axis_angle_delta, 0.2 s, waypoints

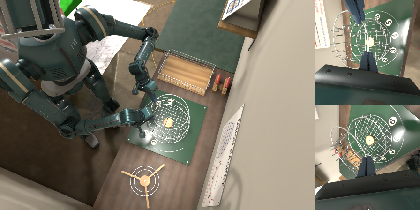R 539 123 203, 16 55 -82, -32 -75 -57, 2. L 478 206 202, 58 0 -82, -81 -10 -57, 2. Base. Camera 830 -195 1297, -27 32 -91, 73 68 3

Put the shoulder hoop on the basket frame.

right position: 0.1 0.2 -2.2; rotation: 0.24 -0.97 0.00 0.5; gripper: 0.0
left position: -0.1 0.2 -2.2; rotation: 0.85 -0.52 0.00 0.7; gripper: 0.0
base: 0.0 0.0 0.0
